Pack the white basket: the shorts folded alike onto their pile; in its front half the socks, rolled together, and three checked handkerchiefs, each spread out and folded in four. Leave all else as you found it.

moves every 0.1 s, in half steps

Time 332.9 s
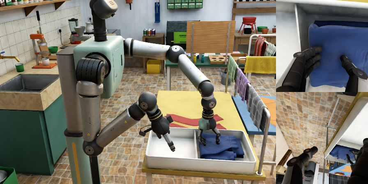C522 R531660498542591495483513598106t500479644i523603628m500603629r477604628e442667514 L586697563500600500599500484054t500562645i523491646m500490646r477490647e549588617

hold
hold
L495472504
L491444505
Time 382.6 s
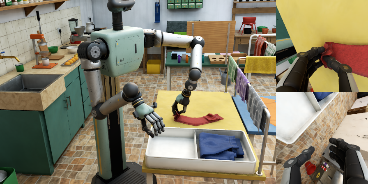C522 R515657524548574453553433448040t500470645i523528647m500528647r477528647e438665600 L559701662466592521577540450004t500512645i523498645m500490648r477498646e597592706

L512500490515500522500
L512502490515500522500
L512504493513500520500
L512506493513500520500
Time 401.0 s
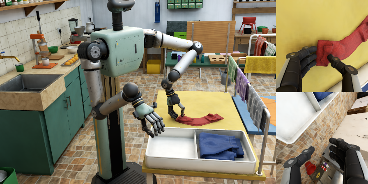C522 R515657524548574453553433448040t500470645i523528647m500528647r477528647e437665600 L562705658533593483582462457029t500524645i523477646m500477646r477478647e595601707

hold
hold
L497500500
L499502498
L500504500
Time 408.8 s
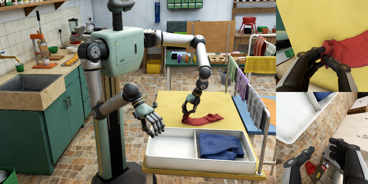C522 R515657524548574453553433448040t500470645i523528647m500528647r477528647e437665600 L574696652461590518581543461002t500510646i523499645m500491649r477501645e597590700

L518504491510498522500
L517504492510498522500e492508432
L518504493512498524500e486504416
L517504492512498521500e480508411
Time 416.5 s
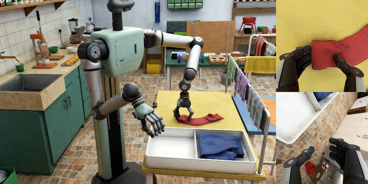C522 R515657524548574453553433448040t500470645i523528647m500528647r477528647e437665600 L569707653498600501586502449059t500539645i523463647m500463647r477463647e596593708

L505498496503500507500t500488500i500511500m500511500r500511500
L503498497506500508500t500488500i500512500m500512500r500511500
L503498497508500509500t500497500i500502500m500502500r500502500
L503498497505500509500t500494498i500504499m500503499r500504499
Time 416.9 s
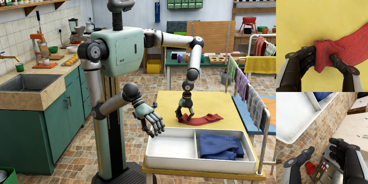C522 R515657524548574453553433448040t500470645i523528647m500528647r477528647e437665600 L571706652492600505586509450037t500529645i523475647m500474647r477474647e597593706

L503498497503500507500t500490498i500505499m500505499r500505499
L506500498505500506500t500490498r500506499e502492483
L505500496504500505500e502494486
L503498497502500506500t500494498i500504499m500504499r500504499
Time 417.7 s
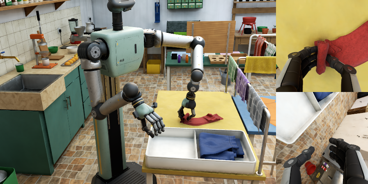C522 R515657524548574453553433448040t500470645i523528647m500528647r477528647e437665600 L573706651484598509585518450020t500518643i523482646m500481646r477481646e597592703

L500498500501500502500t500502501
Lt500502501
Lt500502501
Lt500502501r500500501
hold
L499500498t500497500i500502500m500502500r500502500
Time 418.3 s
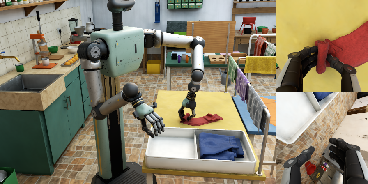C522 R515657524548574453553433448040t500470645i523528647m500528647r477528647e437665600 L573706651483598510585519451021t500520644i523481646m500481646r477481646e597592703

L502500496501500502500t500494498i500504499m500504499r500505499
L505500496t500494498
L505500496501500502500t500495498i500504499m500504499r500504499
L503498497501500502500t500496499i500503500r500503499
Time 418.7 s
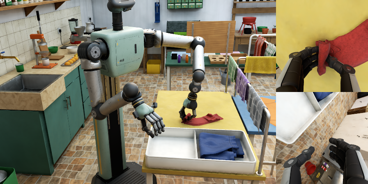C522 R515657524548574453553433448040t500470645i523528647m500528647r477528647e437665600 L574706650482598511584521451013t500515643i523485645m500484646r477485646e597592702

L503498497501500502500i500503500
L503498497501500502500r500502500
L503500497501500502500t500497500i500502500m500503500r500502500
L503498497501500502500
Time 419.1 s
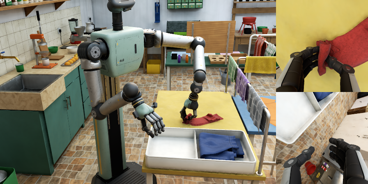C522 R515657524548574453553433448040t500470645i523528647m500528647r477528647e437665600 L575706650480597512584523451011t500514643i523487646m500485646r477486646e597592701

L502498499503500503500i500502500r500503500
L500498500501500504500t500496499i500503500m500504499
L497498500
L497496500501500502500t500496499i500503499m500504499r500503499
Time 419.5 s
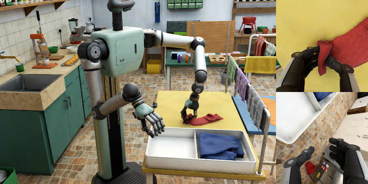C522 R515657524548574453553433448040t500470645i523528647m500528647r477528647e437665600 L575706649478597512583525451010t500513643i523488646m500485646r477487646e597592700

Lt500496499m500505499r500503499
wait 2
L498500501t500495498r500503499
hold
L501500502
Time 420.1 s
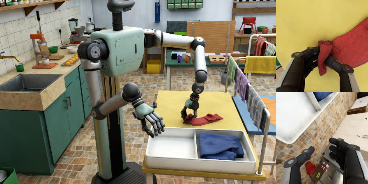C522 R515657524548574453553433448040t500470645i523528647m500528647r477528647e437665600 L576706649478597513583526451009t500513643i523489645m500486647r477488646e597592699

hold
Li500502500
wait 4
L500492500504500505500i500502499
L500484500506500511500
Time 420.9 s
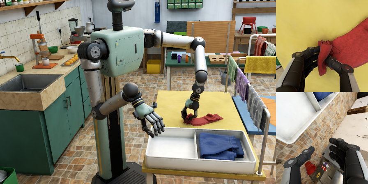C522 R515657524548574453553433448040t500470645i523528647m500528647r477528647e437665600 L576705650476596514583527452009t500513643i523489646m500486647r477489646e597592699

L500482497507500512500
L502482499507500512500
L502484496507500512500
L503486497507500512500
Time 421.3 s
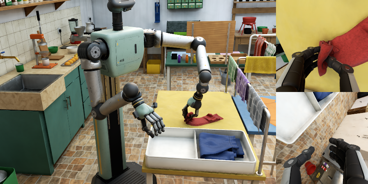C522 R515657524548574453553433448040t500470645i523528647m500528647r477528647e437665600 L577702649467593519580538453009t500513643i523490646m500486647r477489646e597591695

L503486497507500512500
L503486497510500515500
L506488495511500517500
L508490494511498520500e491496438
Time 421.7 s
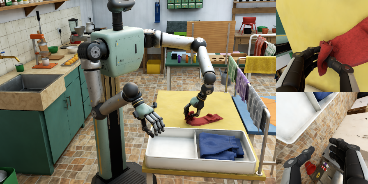C522 R515657524548574453553433448040t500470645i523528647m500528647r477528647e437665600 L578699648457587525575550456009t500512643i523490646m500486647r477489646e596592688

L511492494512498521500e484494428
L512492493512500521500e477508421
L508494494512500518500e472512420
L506496495511498517500e467514421
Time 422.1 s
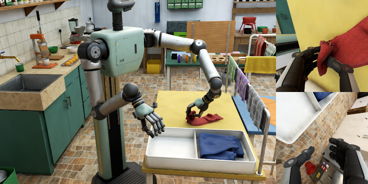C522 R515657524548575453553433448040t500470645i523528647m500528647r477528647e437665600 L580698647444576532566565462009t500512643i523490646m500486647r477489646e592592672

L506500498508496514500t500496499e469520430
L506504498507496512500m500505498
L506504501505498509500e462540440
L502502499502500506500e462546453
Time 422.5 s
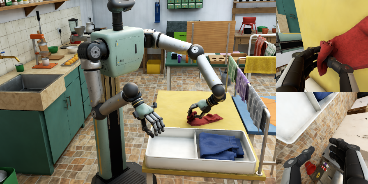C522 R515657524548574453553433448040t500470645i523528647m500528647r477528647e437665600 L582698646436569534560573468009t500512643i523490646m500486647r477489646e585598660

L497504500503498503500e471536467
L494506502i500502499e486518486
L491506508499498498500m500506498
L488508510t500496499
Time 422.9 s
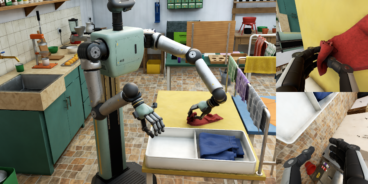C522 R515657523548575454553433448040t500470645i523528647m500528647r477528647e437665600 L582700645435567534560574469009t500512643i523490645m500486647r477489646e583602658

L486508511497498497500i500502500
L486508508498498494500r500503500
L491504505
Lt500495498
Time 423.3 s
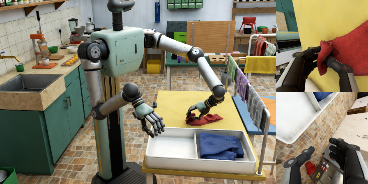C522 R515657524548574453553433448040t500470645i523528647m500528647r477528647e437665600 L580702647436570532562572469008t500512643i523490646m500486647r477489646e587602665

Li500502499r500503499
Lm500506498
hold
hold
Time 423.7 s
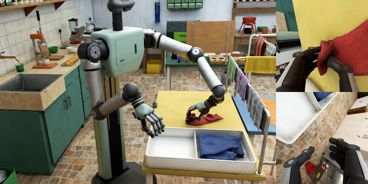C522 R515657524548574454553433448040t500470645i523528647m500528647r477528647e437665600 L580702647436570532562572469008t500512643i523491645m500486647r477490646e586602665

L495496504
L495494504
hold
hold
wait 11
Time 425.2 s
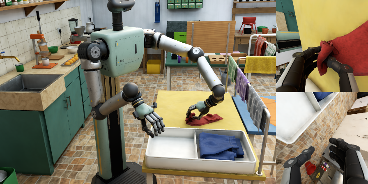C522 R515657524548574454553433448040t500470645i523528647m500528647r477528647e437665600 L580701647436570532562572469008t500512643i523491645m500486647r477490646e587601665

L497490503499500498500e505486503
L498484501e506476508
L498480501499500498500e506476508
L497480500497500497500e510478510
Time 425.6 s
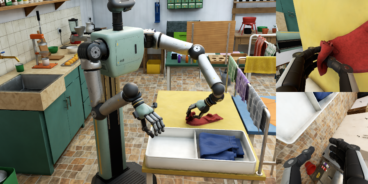C522 R515657524548575454553433448040t500470645i523528647m500528647r477528647e437666600 L580699647437571532563571468008t500512643i523491645m500486647r477490646e589597668

L497480500e506478511
L498482501499498498500e505480506
L498482501499498498500e505480506
L498480501497500497500
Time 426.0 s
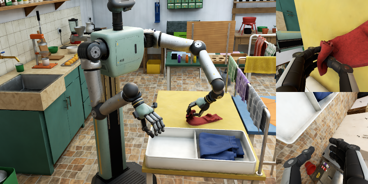C522 R515657524548574453553433448040t500470645i523528647m500528647r477528647e437665600 L580695647438572530565569468008t500512643i523491645m500486647r477490646e591592671

L498480501
L498480501500500497500
L498480501500500497500
L497482500499500498500
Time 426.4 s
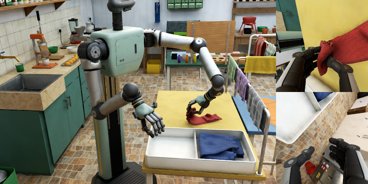C522 R515657524548574453553433448040t500470645i523528647m500528647r477528647e437665600 L580692647439574530566568467008t500512643i523491645m500486647r477490646e593588674

hold
L498496501
hold
hold
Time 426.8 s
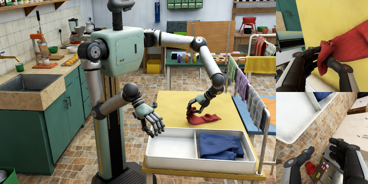C522 R515657524548574454553433448040t500470645i523528647m500528647r477528647e437665600 L580690647440574530566567467008t500512643i523491645m500486647r477490646e593587675

hold
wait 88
L481502508497498493500
L466506512494496487500
L463506514493496485500
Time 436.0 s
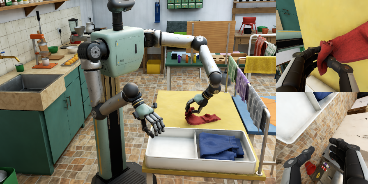C522 R515657523548575454553433448040t500470645i523528647m500528647r477528647e437665600 L577691648443578527570563467008t500512643i523491645m500486647r477490646e595587682

L464508513493496485500
L465508510492496483500
L465508510493496485500
L465508510493496485500
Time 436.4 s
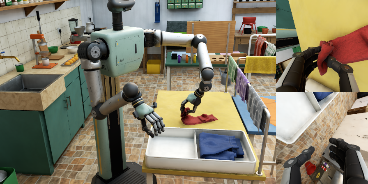C522 R515657524548574454553433448040t500470645i523528647m500528647r477528647e437665600 L570693650452585522578553465008t500512643i523491645m500486647r477491646e597586694

L468508511493494485500
L470508511493494485500
L468508511493496485500
L469508509493496485500
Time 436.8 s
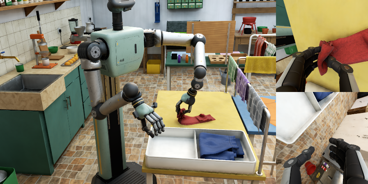C522 R515657524548574453553433448040t500470645i523528647m500528647r477528647e437665600 L563696652462591516585541466008t500512643i523491645m500486647r477491646e597587702

L471510508493496485500
L472510510494496487500e501498507
Re504500499 L473510508494496487500e500502503
L475510507496498488500
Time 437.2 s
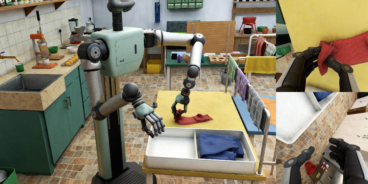C522 R515657524548574453553433448040t500470645i523528647m500528647r477528647e437666599 L558698654472595510589530467008t500512643i523491645m500486647r477491646e597588705

L475510507497498490500
L476510509497498490500
L476510509497498490500
L478510508497500490500
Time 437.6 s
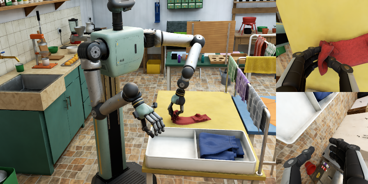C522 R515657524548574454553433448040t500470645i523528647m500528647r477528647e437665600 L553701656479598507592522468008t500512643i523491645m500486647r477491646e597590705

L478510508497500490500
L479512506495498491500
L481512508495498491500
L481512508497498490500
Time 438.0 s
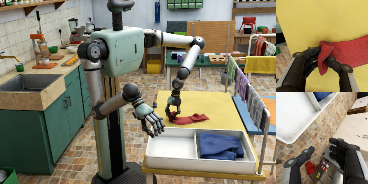C522 R515657524548574454553433448040t500470645i523528647m500528647r477528647e437665600 L549704657486599504594514468008t500512643i523491645m500487647r477491646e597593704

L482510507498498491500
L488506504
L496500501499500498500
hold
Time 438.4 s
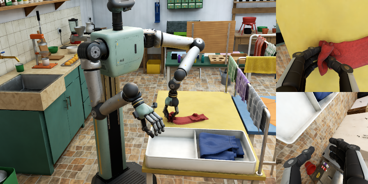C522 R515657524548574453553433448040t500470645i523528647m500528647r477528647e437665600 L547706658490599503594510469008t500512643i523491645m500487647r477491646e596595702

hold
hold
hold
L499500498
hold
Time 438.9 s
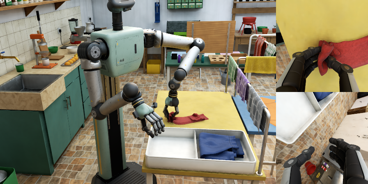C522 R515657524548574453553433448040t500470645i523528647m500528647r477528647e437665600 L547706657490599503594510468008t500512643i523491645m500487647r477491646e596595702

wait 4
Lt500496499i500501500m500504499r500500499
L494498502t500503500i500494501m500498499r500494500
L493498503t500512501i500486501m500490500r500486501
L493498503501500502500t500516501i500484501m500488500r500484501
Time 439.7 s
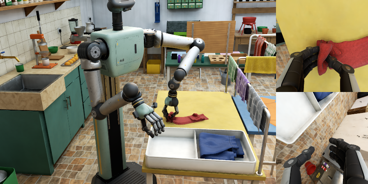C522 R515657524548574453553433448040t500470645i523528647m500528647r477528647e437665600 L546705658490599503594510468018t500517644i523483646m500482646r477483646e596595702

L494496502t500516501m500489500
L496496501t500509500i500493500m500494500
L496496501t500504500i500497500
L494494502501500502500
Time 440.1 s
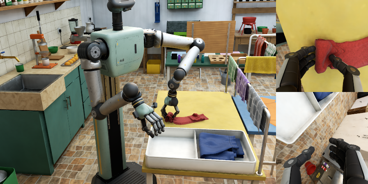C522 R515657524548574453553433448040t500470645i523528647m500528647r477528647e437665600 L546705658489599504594511469037t500528645i523474646m500474646r477474646e596595702

L496492501500500500500
L498488501
L504482499499500496500
L507478497
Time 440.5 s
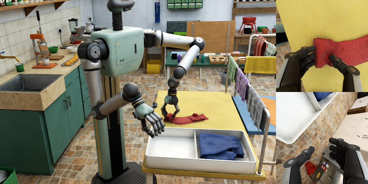C522 R515657524548574453553433448040t500470645i523528647m500528647r477528647e437665600 L546702658491600503594510468037t500528645i523474646m500474646r477474646e597593702

L510478497499500496500
L512478496
L512480496499500496500
L515480496498500494500
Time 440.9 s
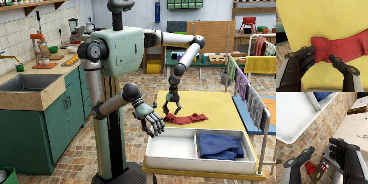C522 R515657524548574453553433448040t500470645i523528647m500528647r477528647e437665600 L550697657494600502595507468037t500528645i523474646m500474646r477474646e597590703

L516480495498500494500e502480499
L516484495498500494500
L509490495
hold
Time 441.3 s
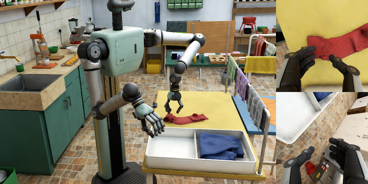C522 R515657524548574453553433448040t500470645i523528647m500528647r477528647e437665600 L553695656497600501595503468037t500528645i523474646m500474646r477474646e597587703

L498498501
hold
L500500500
L507506497
L518512493501502502500
L522516492501504502500
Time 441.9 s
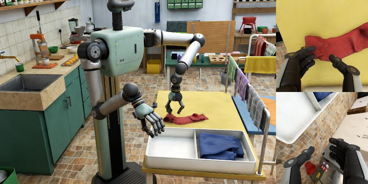C522 R515657524548574453553433448040t500470645i523528647m500528647r477528647e437665600 L555696655496600502595504468037t500528645i523474646m500474646r477474646e597588703

L521516494501504502500
L516514495501504502500
L515512496500504503500
L512512496
